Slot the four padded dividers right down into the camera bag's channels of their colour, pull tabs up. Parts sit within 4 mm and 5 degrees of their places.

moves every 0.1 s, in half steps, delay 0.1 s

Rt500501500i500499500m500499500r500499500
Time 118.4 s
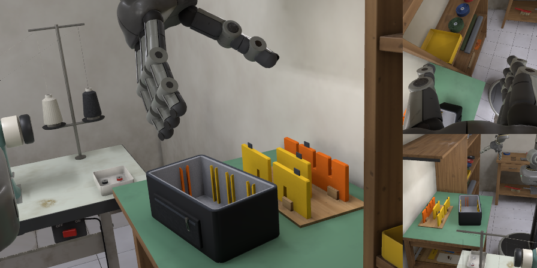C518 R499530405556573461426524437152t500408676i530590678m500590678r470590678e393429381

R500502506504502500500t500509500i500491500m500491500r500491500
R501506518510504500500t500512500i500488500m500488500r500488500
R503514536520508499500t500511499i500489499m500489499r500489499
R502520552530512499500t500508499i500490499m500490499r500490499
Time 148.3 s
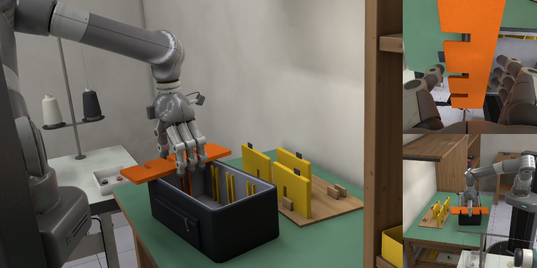C518 R470604540500600500555500416115t500429676i530568678m500568678r470568678e379502522

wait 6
R500494500
R500488500
R500478500
R500470500
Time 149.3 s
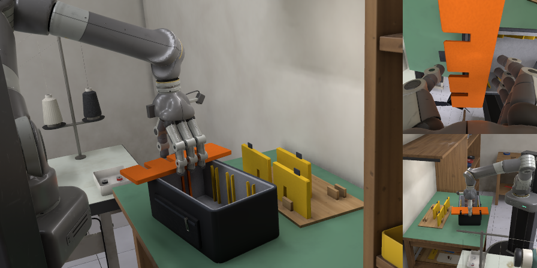C518 R470602540500600500555500417116t500429676i530568678m500568678r470568678e378501521

R500466500
R500468498
R500474500
R500480500
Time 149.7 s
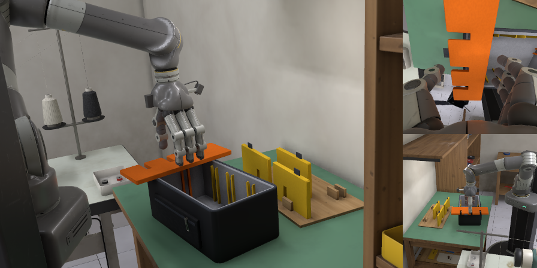C518 R470595539500600500555500416116t500429676i530568678m500568678r470568678e377498518

R500490500
hold
hold
R500498504496500498500t500512500i500491500m500491500r500491500
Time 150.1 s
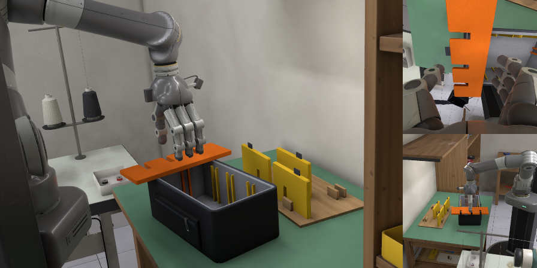C518 R470593539500600500555500416116t500429676i530568678m500568678r470568678e377497517

R496496508490500494500t500516500i500488500m500487500r500488500
R492496514480500487500t500513500i500488500m500487500r500488500
R487494520473500481500t500506500i500488500m500488500r500488500
R483492525463500477500i500488500m500488500r500488500
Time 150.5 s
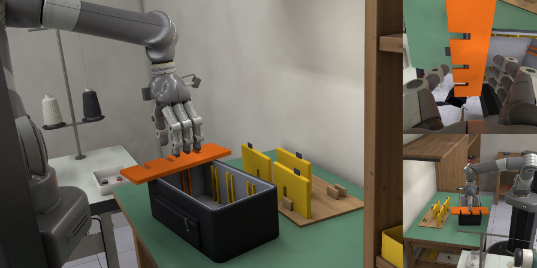C518 R469592541507599489554487417090t500443676i530556678m500555678r470556678e370505521

R481490531455500472500t500503500i500488500m500488500r500488500
R479492533451500468500t500507500i500488500m500488500r500488500
R479492535451500468500t500509500i500488500m500488500r500488500
R479492533449500468500t500512500i500488500m500488500r500488500
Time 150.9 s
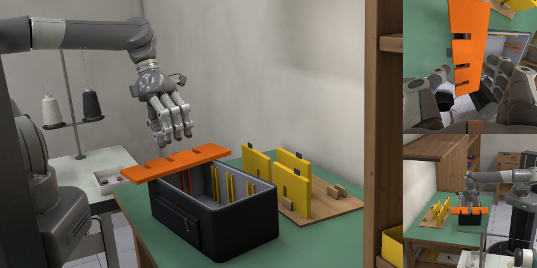C518 R465590547528586458547449428071t500446676i530542678m500541678r470542678e359525528

R481494533449500468500t500512500i500488500m500488500r500488500
R481494533449500468500t500512500i500489500m500490500r500489500
R481494531449500468500t500512500i500495500m500495500r500495500
R483494529449500468500t500512500i500497500m500497500r500496500e513594526
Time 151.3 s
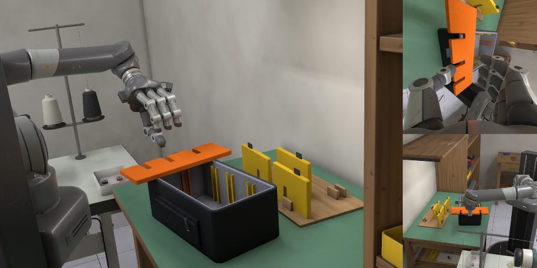C518 R461587554546555431530417454045t500459676i530528678m500528678r470528678e358545534

R483496529451500470500t500504500m500499500r500499500e519596525
R485504526455502472500t500506498i500495499m500495499r500494499e523588519
R489514520461502477500t500503500i500499500m500499500r500499500
R492526514469502481500t500504500
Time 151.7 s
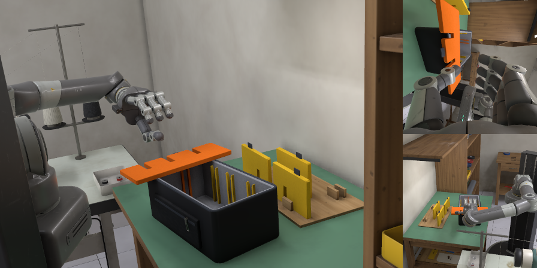C518 R457586560555517418509401485033t500468675i530525678m500524678r470524678e362563538

R494538510478500487500t500503501
R498552506486500494500t500506498i500497499m500497499r500497499
R500558502t500515495i500492498m500492498r500492498
R502558500t500501500i500501500m500501500r500501500
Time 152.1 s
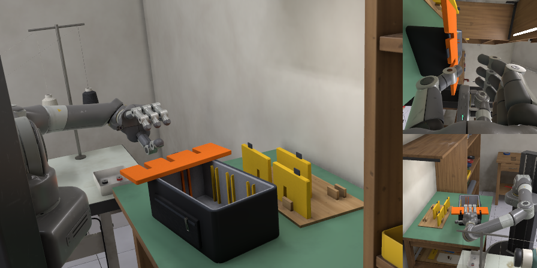C518 R456595562556500417500400500027t500473675i530524677m500523677r470523677e365575539

R500554498t500497502
R500542498500500500500
R500530500
R500520500
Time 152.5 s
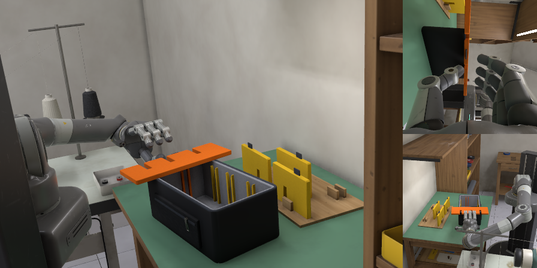C518 R456606562555500417500400500028t500474675i530525678m500525677r470525678e367580539

R500510500
hold
hold
hold
R504498494
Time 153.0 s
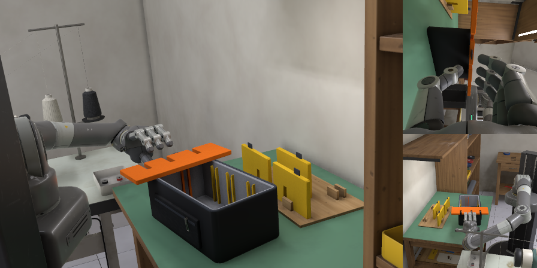C518 R456608562555500417500400500029t500473676i530525678m500525678r470525678e368580539

R508498486
R515498476
R519498469
R521498467
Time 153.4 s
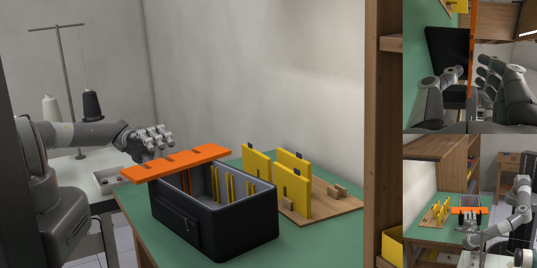C518 R458607558555500417500400500029t500473676i530525678m500525678r470525678e365580538

R521500471
R517500477
R511500482502498498500
R506500488
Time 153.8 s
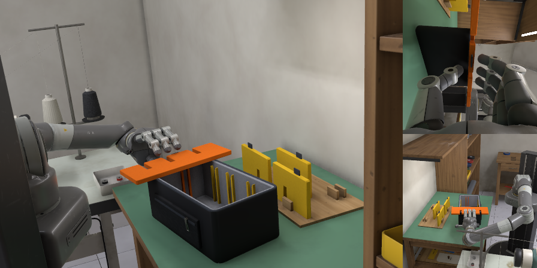C518 R463607552555500417500400500029t500473676i530525678m500525678r470525678e363581537

R504500492500500500500
hold
hold
hold
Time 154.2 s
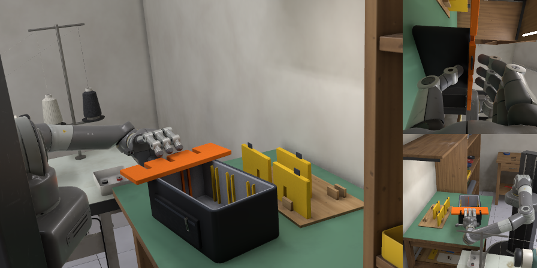C518 R463607551556500417500400500029t500473676i530525678m500525678r470525678e362581537

Rt500505500i500496500m500496500r500496500
hold
Rt500505500i500496500r500496500
Rt500505500i500496500m500496500r500496500
Rt500505500i500496500r500496500
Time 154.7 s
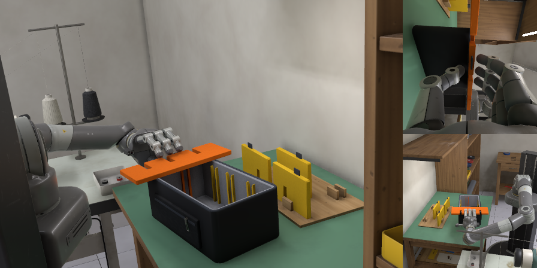C518 R463607551556500417500400500021t500478676i530521678m500521678r470521678e362581537

Rt500505500i500496500m500496500r500496500
Rt500505500i500496500m500496500r500496500
Rt500505500i500496500m500496500r500496500
Rt500505500i500496500m500496500r500496500
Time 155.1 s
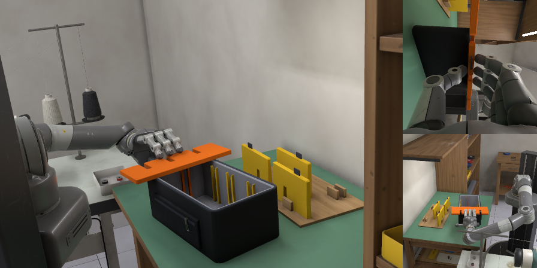C518 R463607551556500417500400500011t500483676i530517678m500517678r470517678e362581537

Rt500504498i500498499m500499499r500498499
Rt500515493i500493497m500493497r500492497
Rt500525487i500487495m500487495r500487495
R500498500t500527485i500485494m500485494r500485494
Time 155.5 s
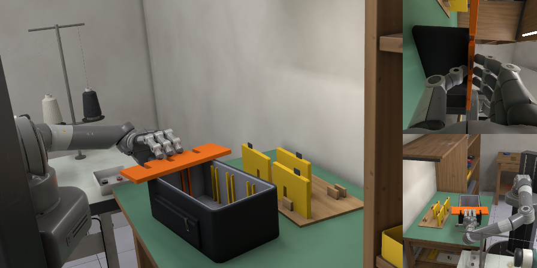C518 R463607551556500417500400500007t500486675i530516678m500516677r470516678e362581537

R500494500i500484493m500485494r500484493
R500488500t500526486i500484494m500485494
R500480500
R500466500
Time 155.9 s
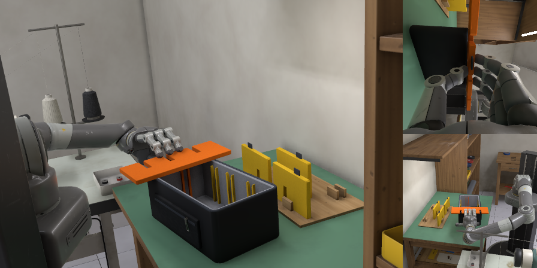C518 R463605551556500417500400500006t500487675i530516678m500516677r470516678e362579537

R502452498502500500500e490484498
R504444496506500498500e488476498
R506444492514502496500
R510448486524502495500
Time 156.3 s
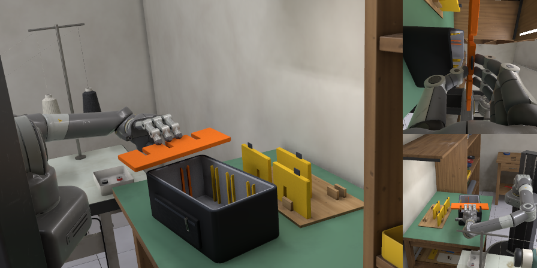C518 R464594550555505417499400494006t500487675i530516678m500516677r470516678e360573537

R517454479532504491500
R523458471542508489500
R527462467552510488500
R529460463556512488500
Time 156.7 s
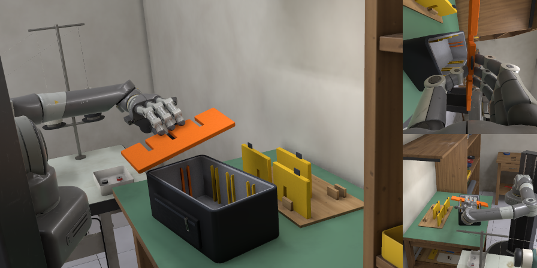C518 R469585544552527419490408463006t500487675i530516678m500516677r470516678e358562536

R529454463556516488500
R529450463556520490500
R529450461554524490500
R529454461552526492500e524446503
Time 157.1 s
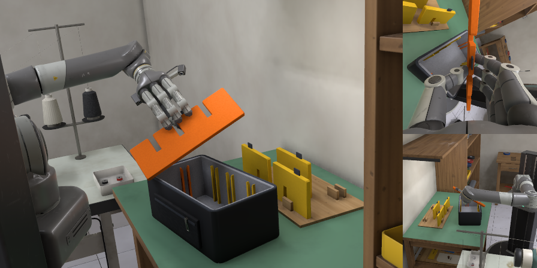C518 R475575536543556430475432430006t500487675i530516678m500516677r470516678e360549536

R531462461552528494500
R531472461550532496500
R531482459548534500500
R531492461548536502500
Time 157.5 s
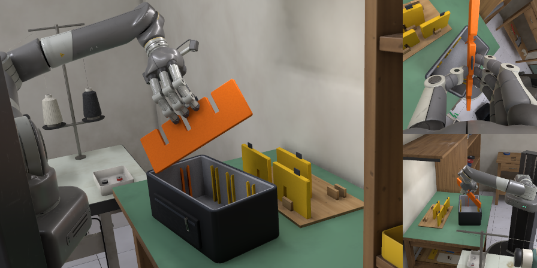C518 R482570528530580448455463418006t500487675i530516678m500516677r470516678e368537537

R531502459546538504500
R531510459544540506500
R531520461542542507500
R529524463538540509500
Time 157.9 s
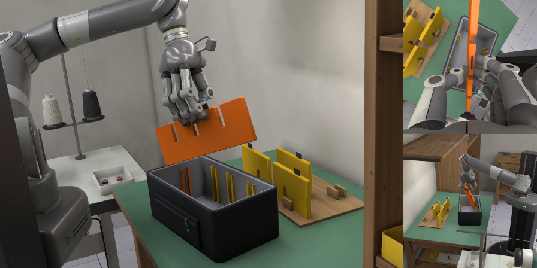C518 R488572520514595471432488428006t500487675i530516678m500516677r470516678e382527538

R525528467532536511500
R521526473526528509500
R515522480518522507500
R508514486510514504500
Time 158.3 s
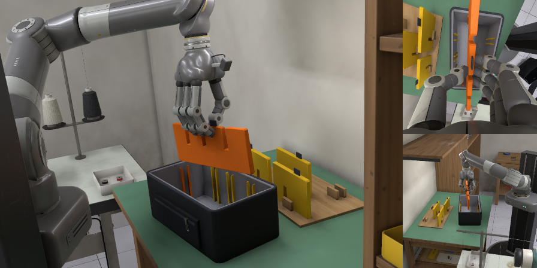C518 R493578514502599489417495444006t500487675i530516678m500516677r470516678e395522538

R504508494506506502500t500525487i500483493r500484493
R502504498
R500502500500500500500
hold
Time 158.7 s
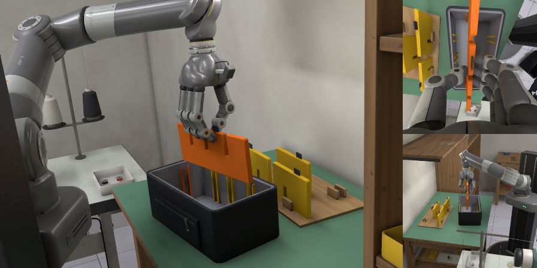C518 R494579513500600492416496446006t500487675i530515678m500516677r470516678e397522538

hold
hold
R502498502498498502500
hold
R502504502498500502500
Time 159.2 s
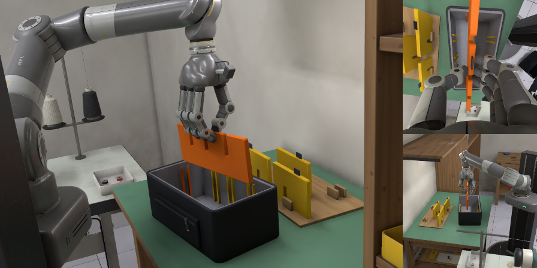C518 R494579514500600491416495445006t500487675i530515678m500516677r470516678e398521538

R502508500
R500514500
R498518502
R496520506
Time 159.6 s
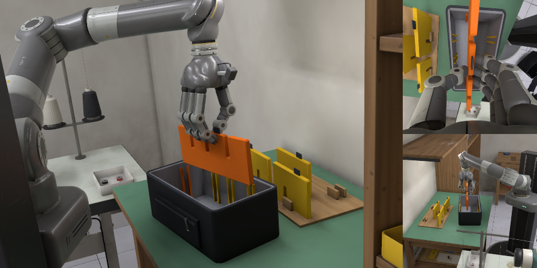C518 R494582514499600490416494446006t500487675i530515678m500516677r470516678e398523539

R494520510502500500500
R496520506504500502500
R500520498506500504500
R504514496
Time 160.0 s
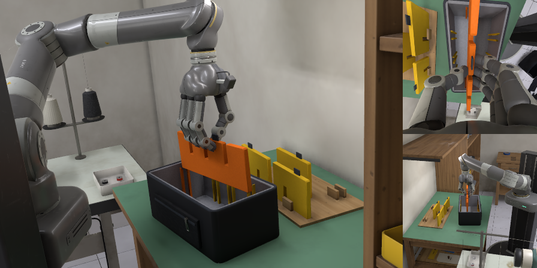C518 R493586515498600492416494446006t500487675i530515678m500516677r470516678e398525540

hold
hold
R498498500t500524488i500483492m500484494r500483493
hold
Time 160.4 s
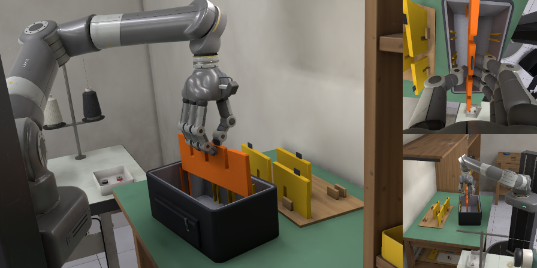C518 R493587515497600493416494445006t500487675i530515678m500516677r470516678e399525540

hold
R502520496502500500500
R504540494504500502500
R504552494504500502500
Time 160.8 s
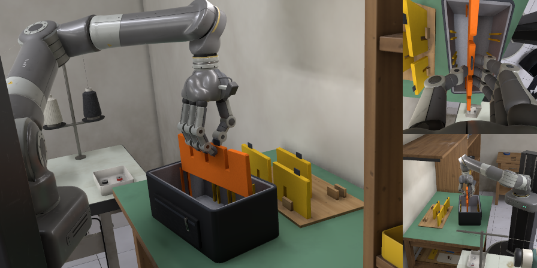C518 R493590514497600494416494445006t500486675i530515677m500515677r470516678e400526540

R504554496504500502500
R502556496
R500556498
R500550500
